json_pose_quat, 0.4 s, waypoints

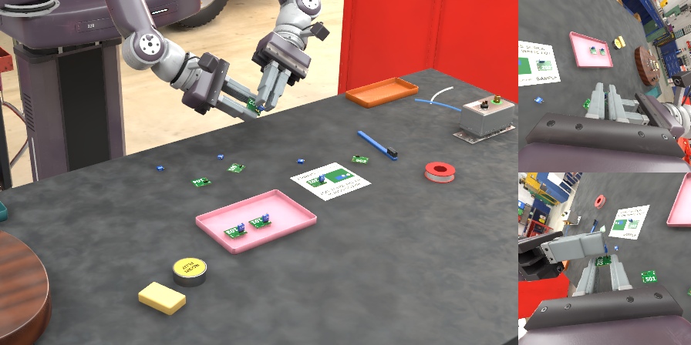R 550 0 973, 46 71 -54, 45 -70 -55, 24. L 582 10 997, 43 -74 -52, -46 -68 58, 9. Camera 1608 -882 1585, -67 57 -48, 64 77 2
{"right": {"position": [0.550, 0.000, 0.973], "rotation": [0.364, -0.867, -0.127, -0.316], "gripper": 0.024}, "left": {"position": [0.582, 0.010, 0.997], "rotation": [0.381, 0.863, -0.131, 0.305], "gripper": 0.009}}

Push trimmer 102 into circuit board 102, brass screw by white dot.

{"right": {"gripper": 0.000}, "left": {"position": [0.579, 0.012, 0.995], "rotation": [0.379, 0.863, -0.131, 0.307], "gripper": 0.000}}
